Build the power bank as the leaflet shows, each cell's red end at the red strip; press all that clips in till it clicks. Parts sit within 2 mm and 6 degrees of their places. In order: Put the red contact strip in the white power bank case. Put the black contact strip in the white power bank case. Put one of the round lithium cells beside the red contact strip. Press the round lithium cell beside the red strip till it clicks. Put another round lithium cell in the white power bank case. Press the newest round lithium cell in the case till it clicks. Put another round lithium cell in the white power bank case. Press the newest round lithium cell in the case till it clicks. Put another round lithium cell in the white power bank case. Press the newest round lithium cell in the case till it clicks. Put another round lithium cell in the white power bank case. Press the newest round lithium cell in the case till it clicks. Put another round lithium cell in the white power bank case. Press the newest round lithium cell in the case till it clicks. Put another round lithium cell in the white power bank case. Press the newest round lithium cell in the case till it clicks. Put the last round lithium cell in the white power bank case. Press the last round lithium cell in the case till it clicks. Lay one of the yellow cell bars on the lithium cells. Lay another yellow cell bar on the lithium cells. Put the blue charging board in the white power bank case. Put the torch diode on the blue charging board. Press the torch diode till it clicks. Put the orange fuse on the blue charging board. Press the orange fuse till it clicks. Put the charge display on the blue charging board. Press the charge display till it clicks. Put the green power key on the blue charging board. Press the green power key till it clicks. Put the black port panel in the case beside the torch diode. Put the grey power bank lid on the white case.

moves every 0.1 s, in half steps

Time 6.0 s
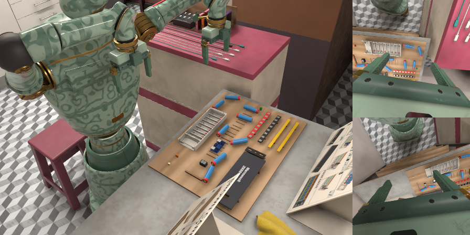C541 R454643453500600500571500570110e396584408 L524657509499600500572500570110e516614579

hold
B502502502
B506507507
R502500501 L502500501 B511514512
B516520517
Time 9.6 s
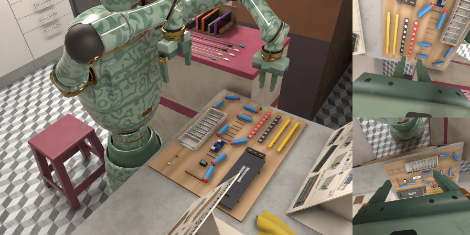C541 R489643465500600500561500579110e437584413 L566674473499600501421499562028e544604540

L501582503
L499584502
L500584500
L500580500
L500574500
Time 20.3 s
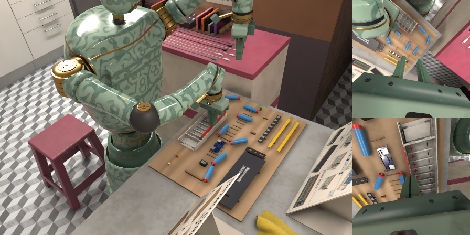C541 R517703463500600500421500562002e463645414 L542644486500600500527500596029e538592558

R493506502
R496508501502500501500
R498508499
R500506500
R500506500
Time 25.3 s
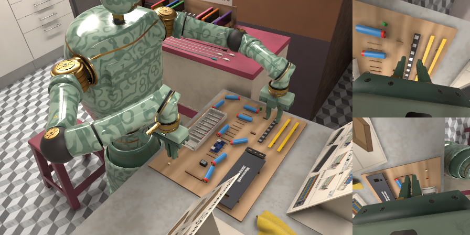C541 R481684407500600499421501562006e414636381 L575704468500600500579500439029e548653534

L499512502
hold
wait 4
L500496500
hold
hold
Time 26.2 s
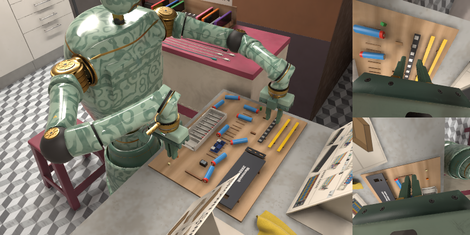C541 R481683407500600499421501562006e414636381 L575706468500600500579500439029e548654534

hold
L501504503
L505512504
L503524503499500502500
L500532500
L500526500
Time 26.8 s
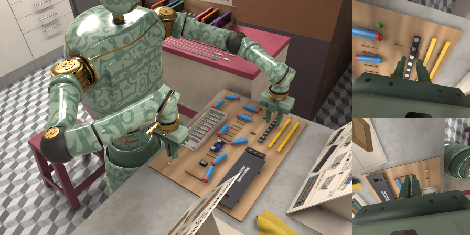C541 R481683407501600499421501562006e414636381 L576710469499600500579501439029e547657534

L500514500
L498504499
hold
hold
L500498500500500500478
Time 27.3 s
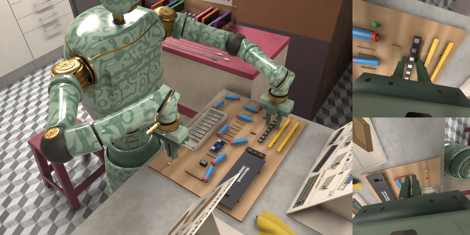C541 R481683407501600499421501562006e414636381 L576713469499600500579501439029e546658534

hold
hold
L499500502
hold
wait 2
R503496505500498500527 L500484500
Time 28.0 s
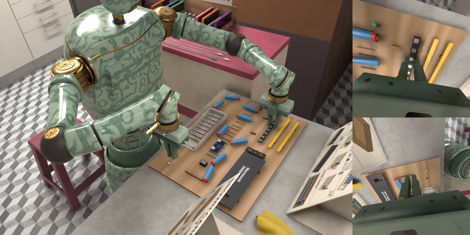C541 R481683407501600499421501562006e414636381 L576713469499600500579501439015e546658534

R507492511499492497500 L497468501
R519480527494478492500 L485456501501494503500
R528468545491466489500 L470450503506484508500
R538458558492456485500 L440444504511468518500
R546452567493448483500 L411438503516454528500
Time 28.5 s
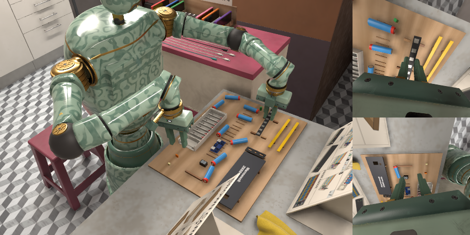C541 R488677417509599496409510540033e421633383 L568701469493600503586508450015e548651534

R546450572493446481500 L394430502516446535500
R548448574497446478500 L389426500513442540500
R547448576498446479500 L387426500508442542500
R547450576500446479500e553514525 L386424495503442543500
R547450578503448478500e552522527 L387422493499442542500
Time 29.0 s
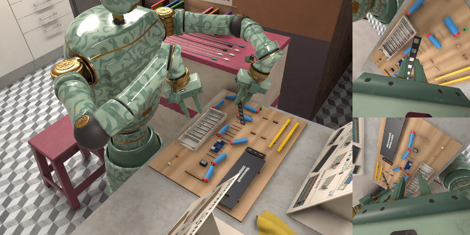C541 R502663437529596503405529489033e436633389 L538681468458591498591542501015e551639539

R545450575505448478500 L389424492495442542500
R539454569506452481500 L396424490489444541500
R532462558507460485500 L409432490488450536500
R521476538505476491500 L435452494490466524500
R511488518504488495500 L461472496493482515500
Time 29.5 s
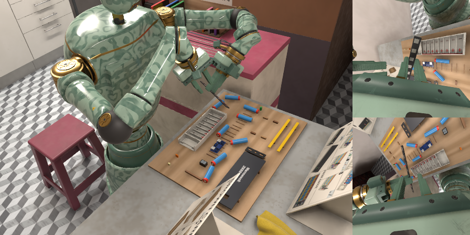C541 R512652454538590521421543456033e447636396 L513664465440573467565568534015e552639553

R503494505 L484486497498492508500
R499498502
R499500502501500498500
hold
hold
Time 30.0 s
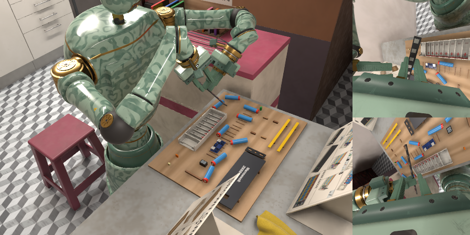C541 R512651455539589522423545455033e448637396 L512662465439571465562570535015e552639554

R498498499
hold
hold
L498500499
hold
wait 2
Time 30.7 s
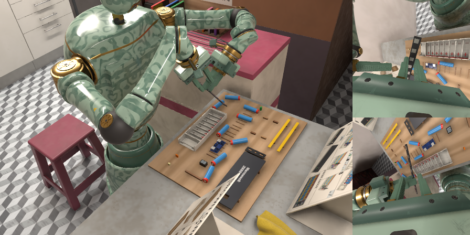C541 R512651455539589522423545455033e448637396 L511662465439571465562570535015e552639553

R504506501504500495489
R508516502509500486500
R511530504515502473500
R515540505522502465500e469626505
R513532504518502470500
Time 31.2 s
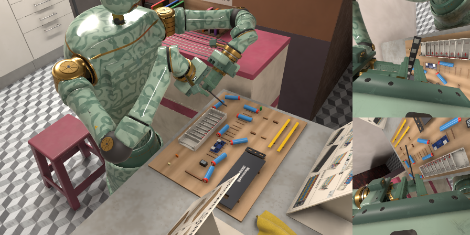C541 R515659455557576532434565463022e443656396 L511662465439571465562570535015e552639553

R510520503510502480500
R504508501
hold
hold
hold
R499500502503500499500
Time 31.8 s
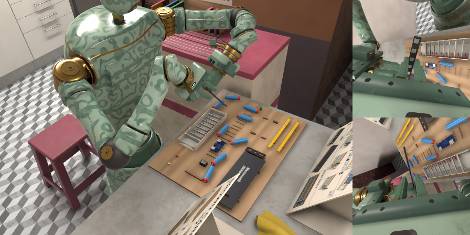C541 R516660455561571534437570466022e440664397 L511662465439571465562570535015e552639553

R497500501
R498502499
hold
hold
hold
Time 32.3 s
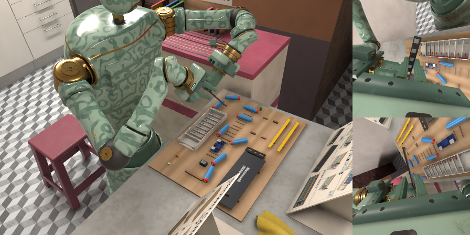C541 R516661455562571535438571466022e440665397 L511662465439571465562570535015e552639553

R498498499500500500478
hold
hold
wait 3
L497500501500500500514
hold
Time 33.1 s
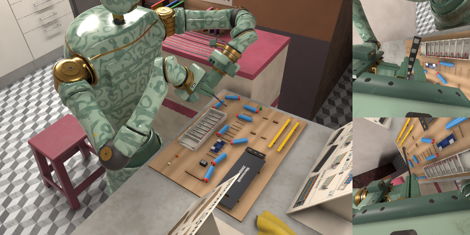C541 R516661455562571535438571467002e440665397 L511662465439571464562570535015e552639553

hold
hold
L503494503
L510486507
R499504504499504502500 L517476512
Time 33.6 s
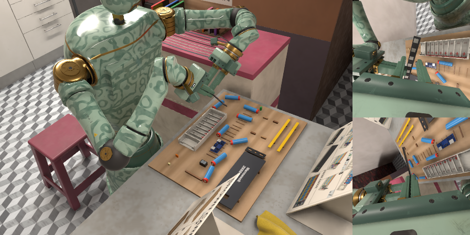C541 R516661455562571534437571467002e440665397 L513660466439571464562570535029e552638554

R496510505498510506500 L526468517
R490528512493524515500 L550480535510500480500
R483552520488544530500 L586510561532500445500
R476568528489560541500e557430518 L604528575545498424500
R473574531494568546500e566424531 L599530571546498422500
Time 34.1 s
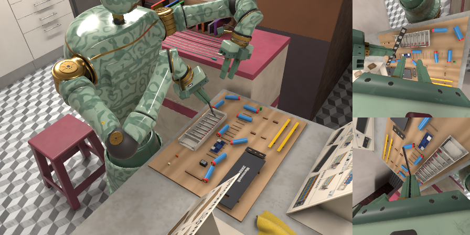C541 R512674461550586507414550491002e447655399 L533661480474595484582530548029e551626558

R471576533499572550500e566424542 L579524557537500436500
R468574534503572549500e558440548 L548514534523500461500
R466574540510570547500e547468549 L522506517513500479500
R470574543516568543500e533500540 L506502506
R475568538517556533500
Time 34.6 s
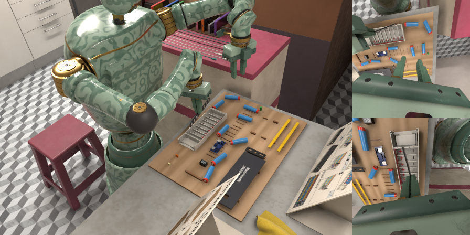C541 R505693470510599494413512548002e462644411 L542664486500600500586501550029e550619557

R484556524513534519500 L500500500
R491540514508516509500
R496524505503506503500
R499510502
hold
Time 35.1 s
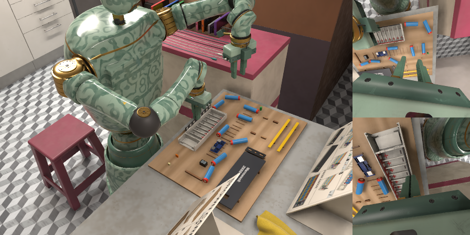C541 R503703474500600500422500562002e463649413 L542664486500600500586500550029e550619557

hold
hold
R500500500503500499500
R502504501503500497500
R503506499503500497500
R502506501
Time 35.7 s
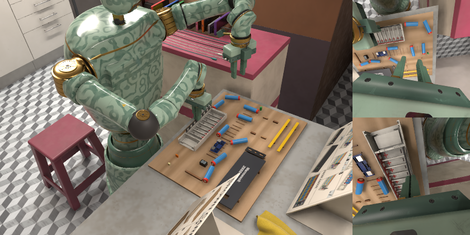C541 R503704474502600502422500562002e462651412 L542664486500600500586500550029e550619557

R499506502
R497506501
R498506499
R498502499
R497502501
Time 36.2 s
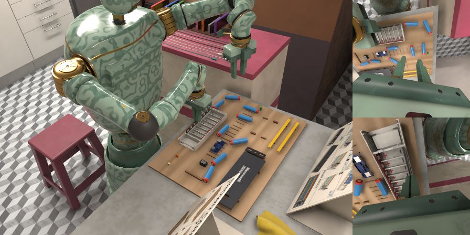C541 R503706474502600502422500562002e461653412 L542664486500600500586500550029e550619557

R497504501
R497508501499500502500
R500510500497500503500
R500508500495500503500
hold
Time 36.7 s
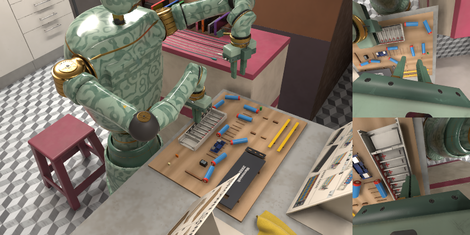C541 R503708474501600501422500562002e462653413 L542664486500600500586500550029e550619557

hold
R500500500499500502510
R500500500499500502506
hold
R497500501
